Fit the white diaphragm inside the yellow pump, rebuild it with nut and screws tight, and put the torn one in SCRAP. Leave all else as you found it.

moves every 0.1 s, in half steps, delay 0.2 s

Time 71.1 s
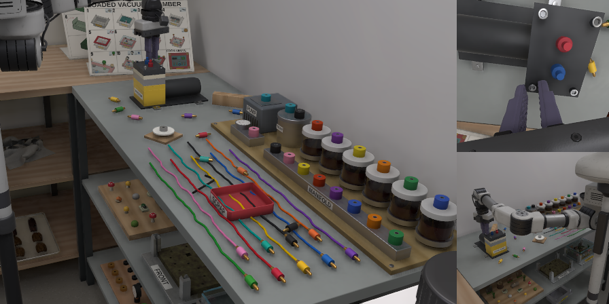C525 R441642731500600499425500434015e362594691

R500504500500608500500e502510501
R500504500500608500500
R500504500500602500500
R500502500500564500500
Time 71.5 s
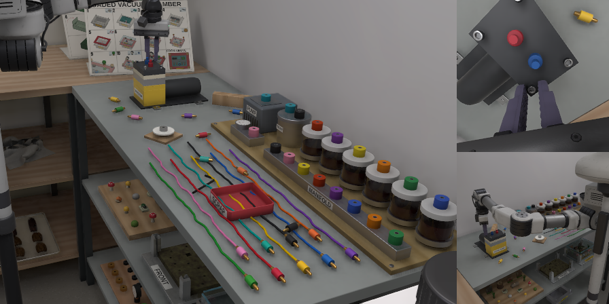C525 R441643731500600499402500519015e362596691

R500502500500524500500
hold
hold
R501500498500498500485
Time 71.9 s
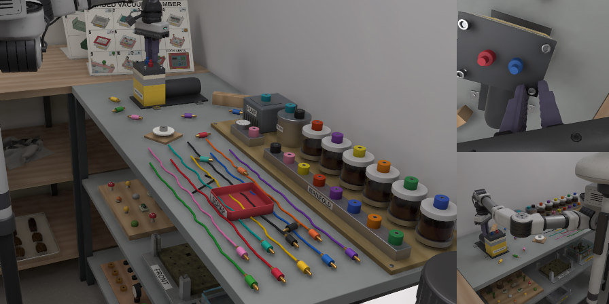C525 R441643731500600499417501555015e362596691

hold
hold
hold
R499500502500492500500
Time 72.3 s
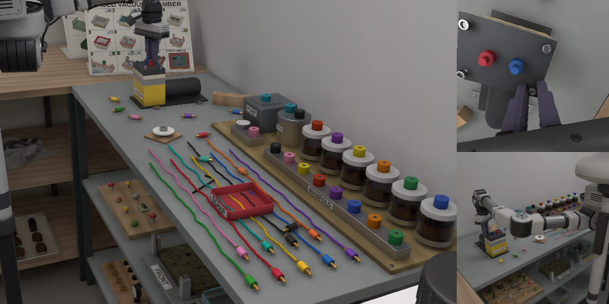C525 R441643731500600499417501555009e362596691

R500500500500456500500
R500500500500416500500
R499500502500394500500
R499500502500390500500e502498501
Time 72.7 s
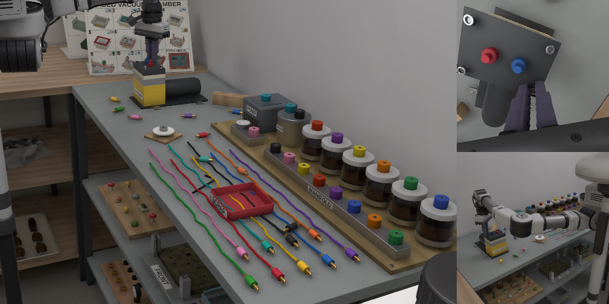C525 R441643731500600499410501543008e362596691

R499498502500388500500
R499498502500388500500
R499498502500388500500
R499500502500388500500
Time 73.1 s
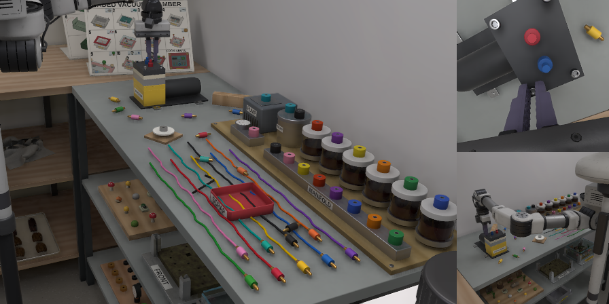C525 R441643731500600499407500464008e362596691

R499498502500388500500
R497498501500390500500e502498501
R497498501500390500500
R497498501500388500500
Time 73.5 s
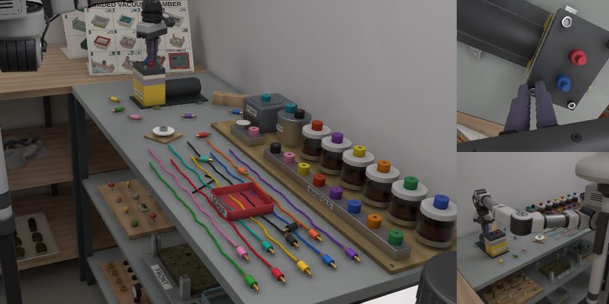C525 R441643731500600499464500407008e362594691

R497498501500388500500
R497498501500388500500
R498498499500388500500
R498498499500388500500
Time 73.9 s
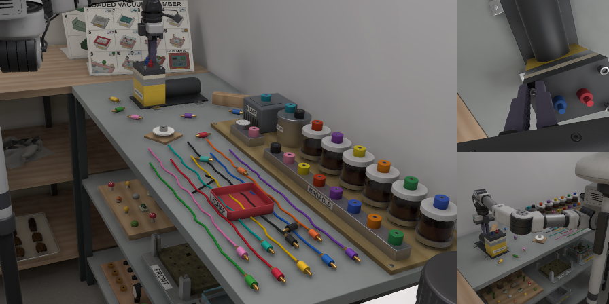C525 R441643731500600500545500411008e362593691

R498498499500388500500
R497498501500388500500
R497498501500390500500e500496500
R498498499500390500500
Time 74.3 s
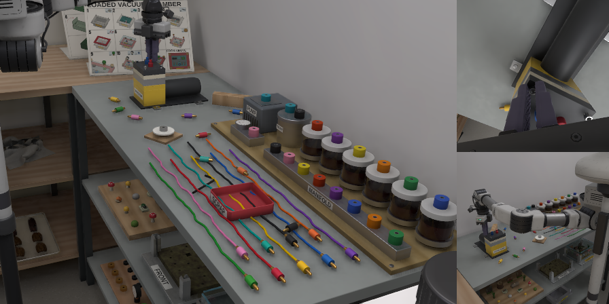C525 R441643731500600499596500474008e362591691

R500498500501388498500
R500498500501388498500
R500498500500388500500
R499498502500390500510
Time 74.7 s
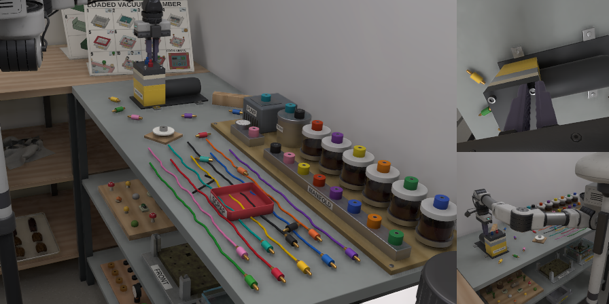C525 R441643731500600499584501554008e362590690

R499498502501404498507
R499498502500422500500
R500498500500454500500
hold
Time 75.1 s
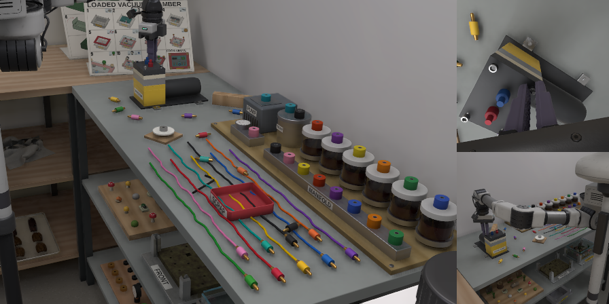C525 R441643731500600499514501599008e362587690

R500500500500498500500
hold
hold
hold
R500500500500528500500
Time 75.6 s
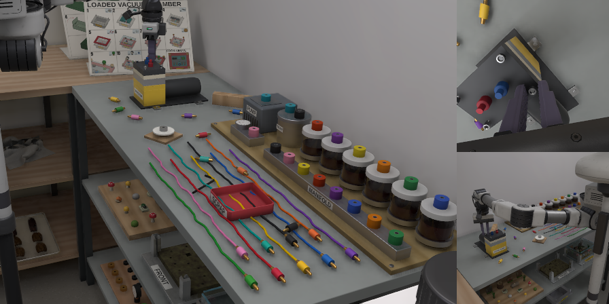C525 R441643731500600499501501600015e362586690

R500500500500558500500e501512503
R500500500500582500500
R500500500500600500500
R500500500500608500500
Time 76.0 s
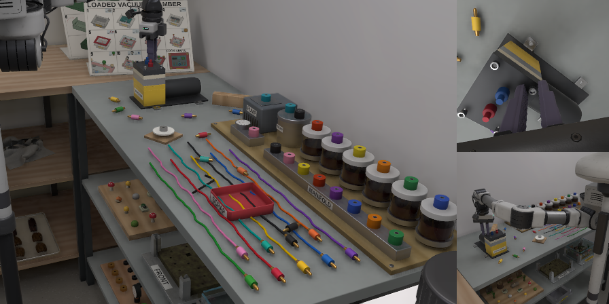C525 R441643731500600499529501596015e362588690

R500502500500608500500
R500502500500610500500
R500500500500610500500
R500498500500610500500
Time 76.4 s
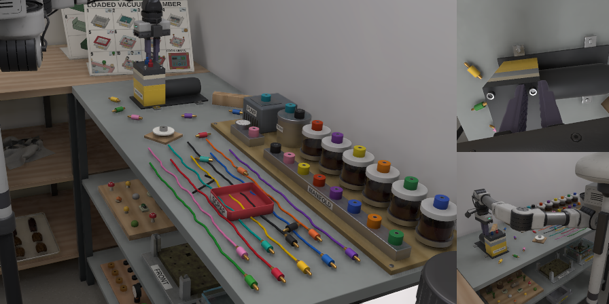C525 R441643731500600499589500546015e362590690

R500498500500608500500e497516501
R500500500500608500500
R501502498500610500500
R500500500500610500500
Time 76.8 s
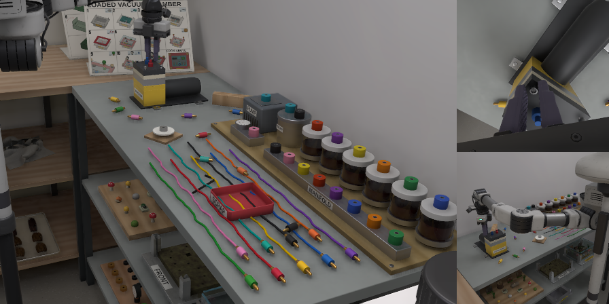C525 R441643731500600499594500466015e362592691

R500500500500610500500
R500500500500610500500
R500500500500608500500
R500500500500608500500
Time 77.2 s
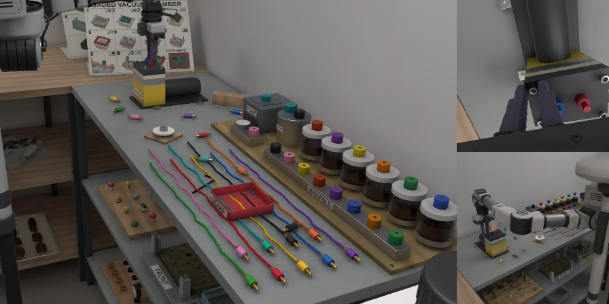C525 R441643731500600499539499408015e362593691

R500500500500610500500
R500500500500610500500
R500500500500610500500
R500500500500610500500
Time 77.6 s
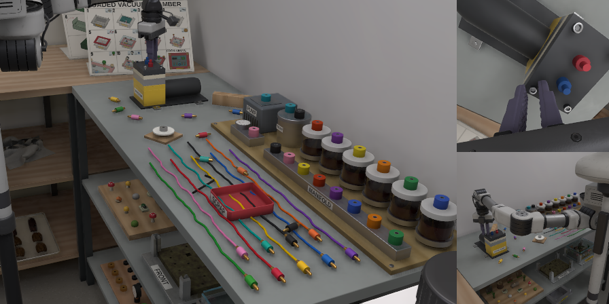C525 R441643731500600499459500409015e362594691

R500500500500608500500e504510502
R500500500500608500500
R500500500500610500500
R500500500500610500500
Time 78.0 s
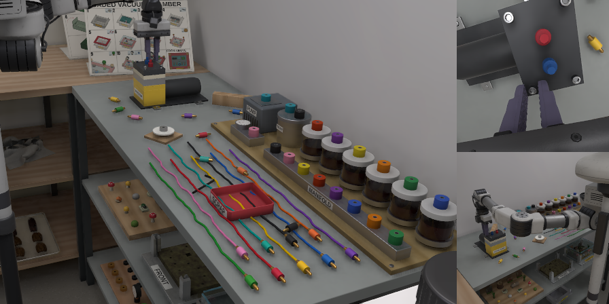C525 R441643731500600499406500467015e362595691

R500500500500604500484
R500500500500576500500
R500500500500544500500
R500500500502508501500
